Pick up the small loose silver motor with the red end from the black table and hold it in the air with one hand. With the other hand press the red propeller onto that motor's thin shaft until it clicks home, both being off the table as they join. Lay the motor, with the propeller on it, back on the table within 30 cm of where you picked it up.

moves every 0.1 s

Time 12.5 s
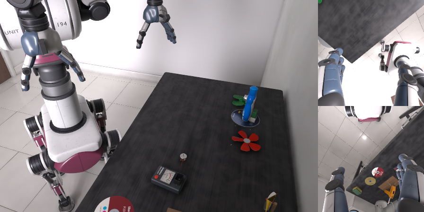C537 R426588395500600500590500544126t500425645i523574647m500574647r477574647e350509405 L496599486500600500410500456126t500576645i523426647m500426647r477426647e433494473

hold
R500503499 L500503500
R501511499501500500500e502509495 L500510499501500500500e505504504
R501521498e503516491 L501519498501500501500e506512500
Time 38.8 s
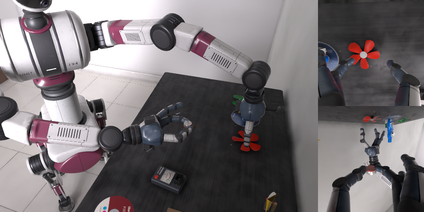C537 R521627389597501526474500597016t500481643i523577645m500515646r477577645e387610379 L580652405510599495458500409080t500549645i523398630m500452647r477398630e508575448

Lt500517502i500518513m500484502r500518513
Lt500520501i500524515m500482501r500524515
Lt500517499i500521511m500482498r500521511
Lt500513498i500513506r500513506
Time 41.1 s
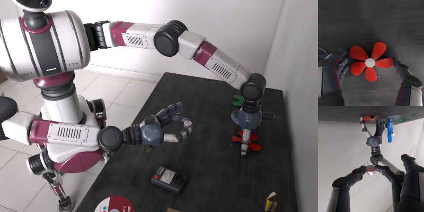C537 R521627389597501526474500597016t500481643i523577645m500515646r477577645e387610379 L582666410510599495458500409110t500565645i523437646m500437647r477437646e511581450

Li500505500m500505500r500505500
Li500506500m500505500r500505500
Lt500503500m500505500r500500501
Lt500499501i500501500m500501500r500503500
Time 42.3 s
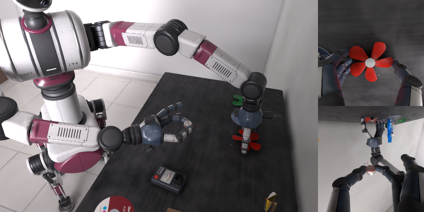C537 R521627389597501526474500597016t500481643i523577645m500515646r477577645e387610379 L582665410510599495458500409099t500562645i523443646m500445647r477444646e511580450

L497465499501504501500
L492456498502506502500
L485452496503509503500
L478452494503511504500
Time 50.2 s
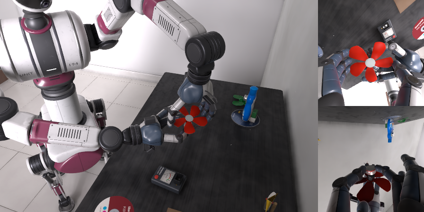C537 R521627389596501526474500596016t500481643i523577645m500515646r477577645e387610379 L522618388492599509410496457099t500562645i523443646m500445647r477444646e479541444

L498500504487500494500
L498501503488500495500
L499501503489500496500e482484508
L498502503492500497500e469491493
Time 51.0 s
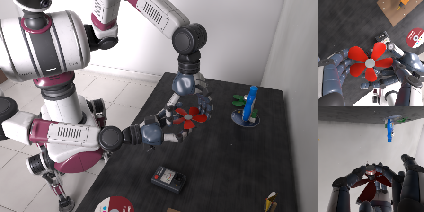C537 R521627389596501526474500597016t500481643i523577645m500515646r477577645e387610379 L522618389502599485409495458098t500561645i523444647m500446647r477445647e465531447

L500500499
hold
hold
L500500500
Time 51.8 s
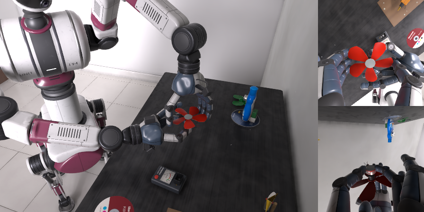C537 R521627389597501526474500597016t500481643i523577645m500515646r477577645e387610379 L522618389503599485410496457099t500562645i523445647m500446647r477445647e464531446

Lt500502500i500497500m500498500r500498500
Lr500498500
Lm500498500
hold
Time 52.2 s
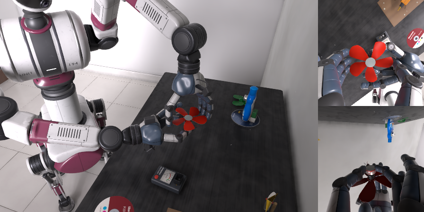C537 R521627389597501526474500597016t500481643i523577645m500515646r477577645e387610379 L522618389503599485410496457102t500564645i523442647m500444647r477443647e464531446

Lt500498500m500497500r500498500
Lt500497500
Li500499500
hold
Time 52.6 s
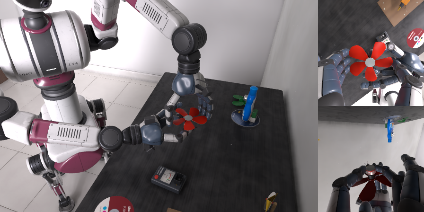C537 R521627389597501526474500597016t500481643i523577645m500515646r477577645e387610379 L522618389503599485410496457103t500562645i523442647m500441647r477441647e464531446

Lt500498500
hold
hold
L501493500503500501500t500504501i500495500m500495500r500495500
L501486500506500502500t500505501
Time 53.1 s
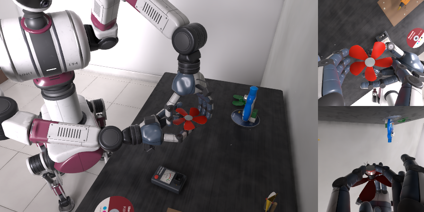C537 R521627389597501526474500597016t500481643i523577645m500515646r477577645e387610379 L522617389502599486410496457105t500562645i523440647m500440647r477440647e464532446

L502484499510501502500t500504500m500496500r500496500
L502487499511501502500
L502493499508500501500
hold
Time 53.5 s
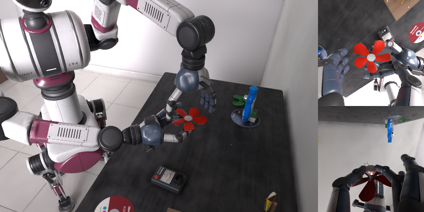C537 R521627389597501526474500597016t500481643i523577645m500515646r477577645e387610379 L522612389499600500410499457112t500566645i523437647m500436647r477436647e466536442

hold
hold
hold
L500500500
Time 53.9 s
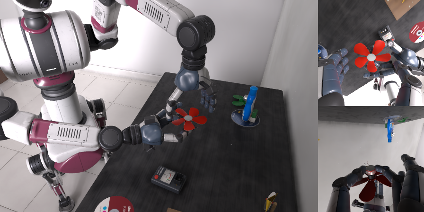C537 R521627389597501526474500597016t500481643i523577645m500515646r477577645e387610379 L522612389499600500410499457112t500566645i523437647m500436647r477436647e466536442

Li500497499m500499500r500497500
Lt500503500i500490498m500497500r500490498
Lt500506500i500474491m500493500r500476492
Lt500508500i500472489m500492500r500470487
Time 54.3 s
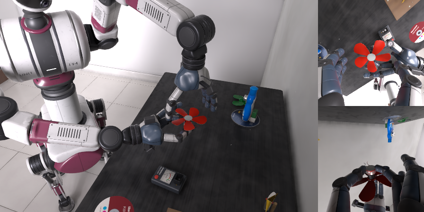C537 R521627389597501526474500597016t500481643i523577645m500515646r477577645e387610379 L522612389499600500410499457119t500569645i523425644m500432647r477425644e466536442

Lt500507500i500474486m500494500r500477488
Li500484489m500497500r500487491
Lr500492493
hold
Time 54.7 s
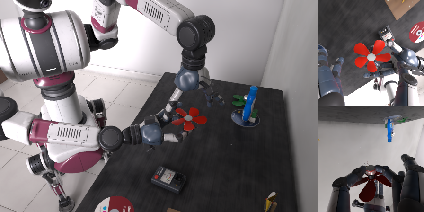C537 R521627389597501526474500597016t500481643i523577645m500515646r477577645e387610379 L522612389499600500410499457126t500576645i523399630m500426647r477401632e466536442

Lr500497498
Lt500495500m500505500r500498499
hold
Lt500495500m500505500
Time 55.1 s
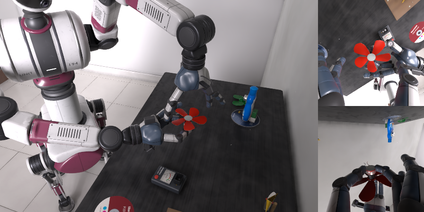C537 R521627389597501526474500597016t500481643i523577645m500515646r477577645e387610379 L522612389499600500410499457123t500571645i523398629m500431647r477397629e466536442

Lt500496500m500504500
Lt500496500m500504500
Lt500497500m500504500
Lt500497500m500504500
Lt500497500m500504500
Lt500497500m500504500
Lt500497500m500504500
Rt500539476m500445445 Lt500497500m500504500
Lt500497500m500504500
Lt500497500m500504500
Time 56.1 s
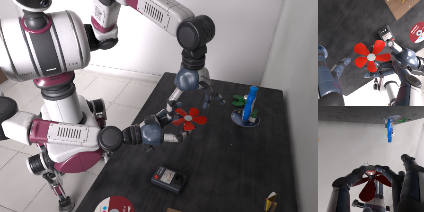C537 R521627389597501526474500597016t500481643i523577645m500515646r477577645e387610379 L522612389499600500410499457101t500562646i523398629m500443647r477397629e466536442

Lt500497500m500504500
Lt500497500m500504500
Lt500497500m500504500
Lt500496500m500504500
Lm500504500
Lt500496500m500504500
Lt500496500m500504500
Lt500496500m500505500
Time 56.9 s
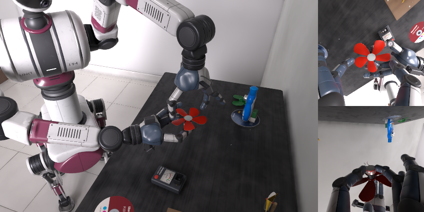C537 R521627389597501526474500597016t500481643i523577645m500515646r477577645e387610379 L522612389499600500410499457083t500554646i523398629m500453647r477397629e466536442

Lt500496500m500505500
Lt500496500m500505500
Lt500496500m500505500
Lt500496500m500505500
Lt500496500m500505500
Lt500496500m500505500
Lt500496500m500505500
Lt500496500m500505500
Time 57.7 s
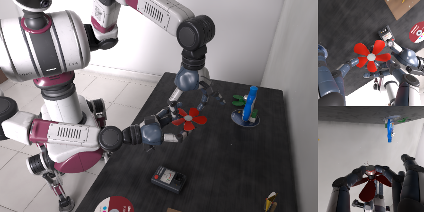C537 R521627389597501526474500597016t500481643i523577645m500515646r477577645e387610379 L522612389499600500410499457066t500547646i523398629m500463647r477397629e466536442

Lm500505500
Lt500496500m500505500
Lm500505500
Lt500496500m500505500
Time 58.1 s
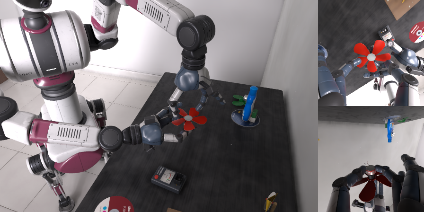C537 R521627389597501526474500597016t500481643i523577645m500515646r477577645e387610379 L522612389499600500410499457057t500543645i523398629m500469647r477397629e466536442

Lt500496500m500505500
Lt500495500m500506500
Lt500495500m500506500
Lt500495500m500506500
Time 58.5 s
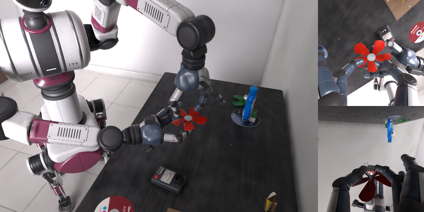C537 R521627389597501526474500597016t500481643i523577645m500515646r477577645e387610379 L522612389499600500410499457045t500539646i523398629m500476647r477397629e466536442

Lt500495500m500506500
Lt500494500m500506500
Lt500494500m500506500
Lt500494500m500506500
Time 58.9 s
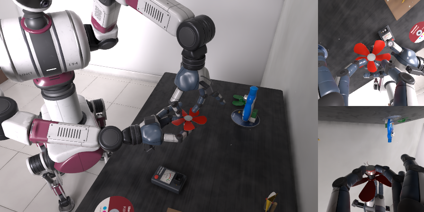C537 R521627389597501526474500597016t500481643i523577645m500515646r477577645e387610379 L522612389499600500410499457033t500533646i523398629m500483647r477397629e466536442

Lt500494500m500506500
Lt500494499m500506499
Lt500493499
Lt500494500m500503500
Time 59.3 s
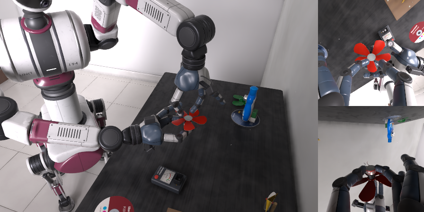C537 R521627389597501526474500597016t500481643i523577645m500515646r477577645e387610379 L522612389499600500410499457019t500526645i523398629m500489646r477397629e466536442

Lt500495500
Lt500495500
Lt500494500
Lt500495500
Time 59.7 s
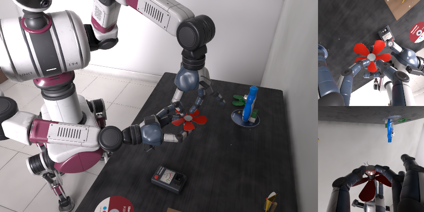C537 R521627389597501526474500597016t500481643i523577645m500515646r477577645e387610379 L522612389499600500410499457012t500520645i523398629m500491647r477397629e466536442

Lt500495500
Lt500495500
Lt500495500
Lt500499499m500501499
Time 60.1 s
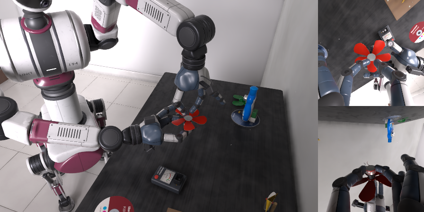C537 R521627389597501526474500597016t500481643i523577645m500515646r477577645e387610379 L522612389499600500410499457006t500514645i523398629m500491647r477397629e466536442

Lt500494497i500502502m500510495r500503502
Lt500497500i500499500m500499500r500501500
L500503500t500493498i500502502m500509497r500502501
L500507500t500486493i500505504m500520489r500503503
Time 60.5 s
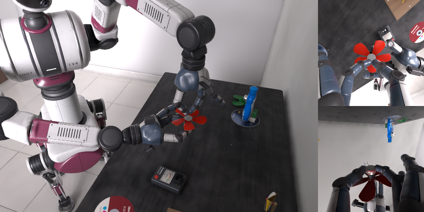C537 R521627389597501526474500597016t500481643i523577645m500515646r477577645e387610379 L522612389499600500410499457000t500510644i523399631m500496645r477400630e466536442

L500509500t500480489i500507506m500529481r500504503
L500509500t500501501i500496496m500494502r500498498
L500507500t500503502i500492493m500493503r500496497
L500506500m500493503r500497498
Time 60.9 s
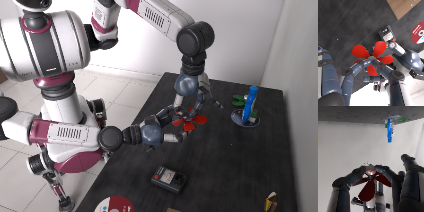C537 R521627389597501526474500597016t500481643i523577645m500515646r477577645e387610379 L523616389499600500410499457000t500510644i523401632m500493646r477398629e466537441

L500504500i500496496m500496501r500498499
Li500497497
Li500497497m500497501
hold
R500498500 Lt500498500i500498498m500504499r500501501
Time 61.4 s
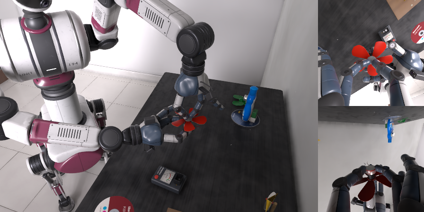C537 R521627389597501526474500597016t500481643i523577645m500515646r477577645e387611380 L523616389499600500410499457001t500510644i523400632m500492646r477397629e466537441

L500503500t500493497i500501500m500512495r500504503
Lt500488494i500504503m500519490r500507506
Lt500502502i500497498m500496502r500499499
Lt500503502i500496496
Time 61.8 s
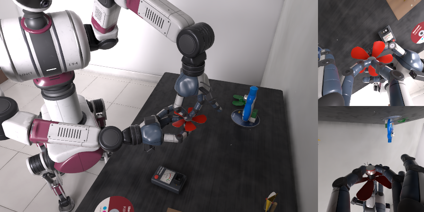C537 R521627389597501526474500597016t500481643i523577645m500515646r477577645e387610380 L523616389499600500410499457000t500508643i523405635m500494645r477400632e466537441

Lm500496502
L500504501i500496496
L500507501500500501500t500503502i500496497m500496502
L500509501t500504502
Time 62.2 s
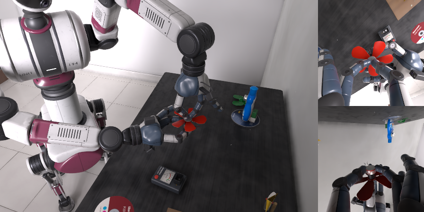C537 R521628389597501526474500597016t500481643i523577645m500515646r477577645e387611380 L523616389499600499410499457000t500509644i523403634m500493645r477398629e466537441

L500511501i500496496
L500511501i500496496m500495502
Rt500540473m500445449 Lt500505502i500496496m500494502
Li500498498m500493503
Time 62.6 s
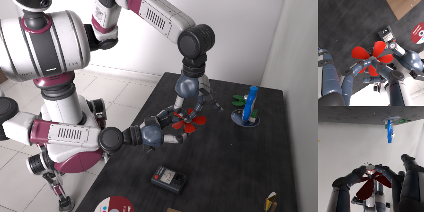C537 R521628389597501526474500597016t500481643i523577645m500515646r477577645e387611380 L523617389499600499410498457000t500510644i523402634m500494645r477398629e467537441

hold
Lt500505503m500492504
Lm500491504
Lm500490504
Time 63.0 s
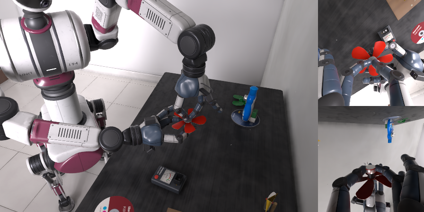C537 R521628389597501526474500597016t500481643i523577645m500515646r477577645e387611380 L523617389499600499410498457000t500510644i523404635m500494645r477398629e467537441

Lt500506503m500489505
hold
Lm500489505
Rt500536475m500451454 Lt500502501m500499500
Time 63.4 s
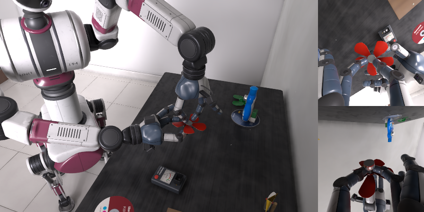C537 R521627389596501526474500596007t500485642i523577645m500510644r477577645e387610379 L523619389498600499410498457011t500513646i523404635m500484650r477398629e467538441

Lm500505498
Lt500501500m500506497
hold
L499501500t500501500
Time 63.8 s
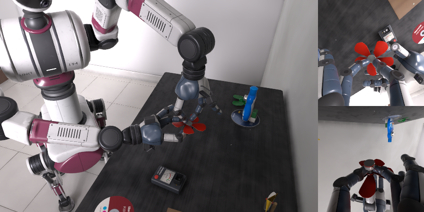C537 R521627389597501526474500597007t500485642i523577645m500510644r477577645e387610379 L523619390499600500410498457005t500512646i523404635m500490647r477398629e467538440

Lt500500501
Rt500533480i500499501m500454462r500499501 L500496500500500501500t500500501m500501500
Rt500528485i500498501m500459470r500498501 L501488500499500503500t500499500
Rt500523489i500495502m500464477r500495502 L502483501498500506500t500499499
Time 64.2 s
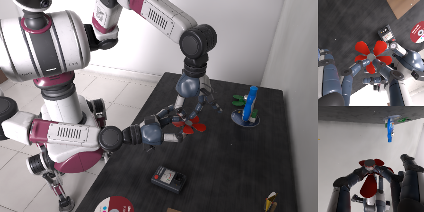C537 R521627389597501526474500597008t500485642i523576646m500511645r477576646e387610379 L523616390496600499410495457004t500512646i523404635m500490647r477398629e468537441

Rt500518492i500493503m500471483r500493503 L503483501497500508500
Rt500513496i500493503m500478489r500493503 L503489501498500507500
Rt500507498i500493502m500487494r500493502 L502495501
Rt500501500i500496501m500496498r500496501
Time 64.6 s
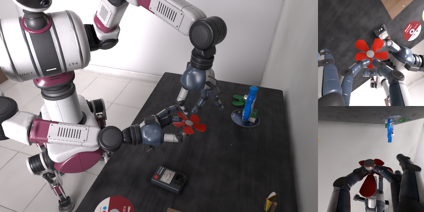C537 R521627389597501526474500597010t500483643i523569649m500511645r477569649e387610379 L524612390488599496410488458003t500511645i523404635m500491647r477398629e473537444

Ri500503499m500497499r500503499
Ri500509497r500509497
Ri500510496r500510496
Rt500503499i500509496r500509496
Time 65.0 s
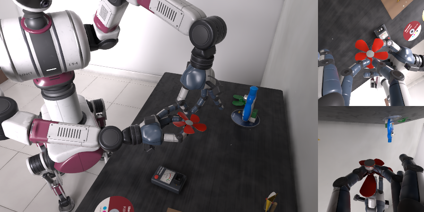C537 R521627389597501526474500597012t500482643i523576646m500512646r477576646e387610379 L524612390488599496410488458003t500511645i523404635m500491647r477398629e473537444

Ri500507497r500507497
Rt500503500i500505498r500505498
Ri500503498r500503498 Lt500503501i500497498m500497501r500501501
Ri500502499r500502499 Lt500518506i500503502m500481505r500508506
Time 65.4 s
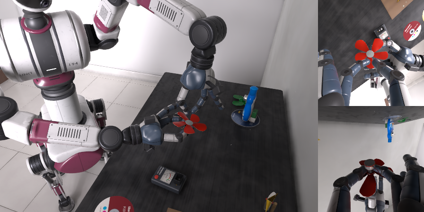C537 R521627389597501526474500597012t500482644i523581644m500512646r477581644e387610379 L524612390488599496410488458004t500512645i523404635m500490647r477398629e473537444

Lt500539506i500512507m500458505r500518512
Lt500555500i500519511m500449501r500524515
Lt500546496i500518509m500456495r500520511
Lt500533493i500511505m500472494
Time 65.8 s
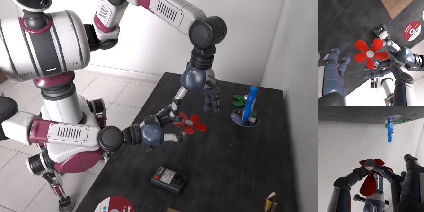C537 R521627389597501526474500597012t500483644i523583643m500512646r477583643e387610379 L524612390488599496410488458111t500563649i523423646m500435650r477422645e473537444

hold
hold
hold
L501506500496501502500t500497499i500506500m500504499r500506500
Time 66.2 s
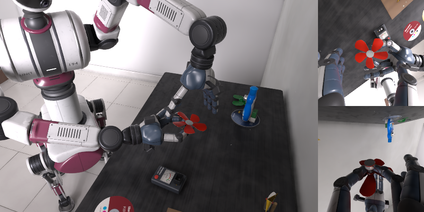C537 R521627389597501526474500597012t500483644i523583643m500512646r477583643e387610379 L524612390488599496410487458126t500574645i523426646m500427647r477426646e473537444

Rt500504499i500501499r500501499 L502513499493502504500
L502517500491503505500t500496500i500505500m500504500r500505500
L500517499491503504500t500497500i500505500m500505500r500505500
L499514499494502503500t500497500m500505500
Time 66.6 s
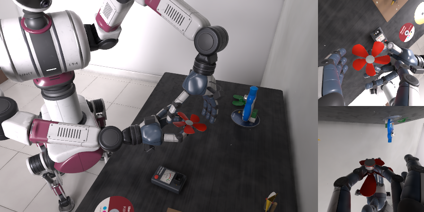C537 R521627389597501526474500597012t500483644i523584642m500513646r477584642e387610379 L524619389481597484410477464118t500569645i523434647m500434647r477434647e478536448

L498511500t500497500r500503500
L498510500t500497500
L498508500i500501500m500501500r500501500
Lm500499500
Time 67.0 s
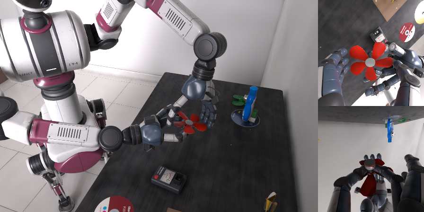C537 R521627389597501526474500597012t500483644i523584642m500513646r477584642e387610379 L523623389480597484410476464112t500566646i523436647m500436647r477436647e479537448

Lt500498500i500501500m500502500r500502500
Lt500500499i500499500m500499500r500499500
Li500499500r500499500
Lm500499500
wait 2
Lt500495500i500508500m500508500r500508500
Lt500494500i500510500m500510500r500510500
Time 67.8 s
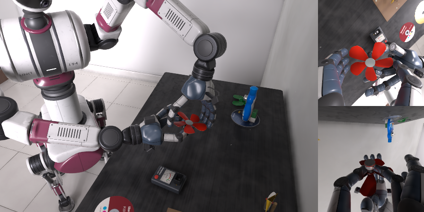C537 R521627389597501526474500597012t500483644i523584642m500513646r477584642e387610379 L523623389481597484410476464106t500563645i523440647m500440647r477440647e479537448

Li500504500m500505500r500504500
Lt500502500i500504500m500504500r500499500
Lt500499501i500501500m500501500r500501500
Lt500498501
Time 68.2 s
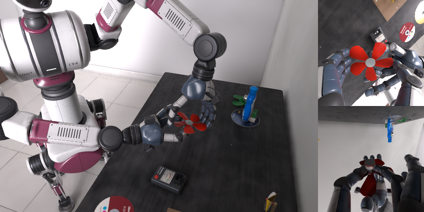C537 R521627389597501526474500597012t500483644i523584642m500513646r477584642e387610379 L523623389481597484410476464101t500563645i523443647m500444647r477442647e479537448

Lt500495501i500502500m500501500r500504500
Li500503500m500502500
hold
Li500503500r500503500
hold
Rt500502499m500497499
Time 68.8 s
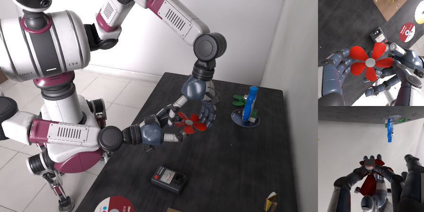C537 R521627389597501526474500597012t500483644i523584642m500513646r477584642e387610379 L523623389480597484410476464098t500562645i523444646m500446647r477443646e479537448

Rt500501500m500499500
Rt500498500m500502500
Rt500497500m500503500
Rt500496500m500504500
Rt500491500i500505497m500510500r500505497
Rt500482500i500511494m500518500r500511494
Rt500483500i500511493m500518500r500511493
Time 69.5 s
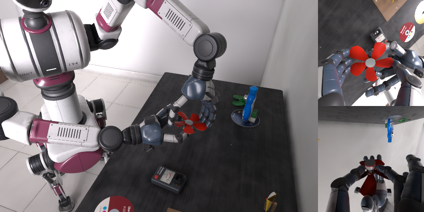C537 R521627389597501526474500597026t500477644i523586640m500520646r477586640e387610379 L523623389480597484410476464098t500562645i523444646m500446647r477443646e479537448

Rt500489500i500511492m500513500r500511492
Ri500509493m500506500r500509493
hold
hold
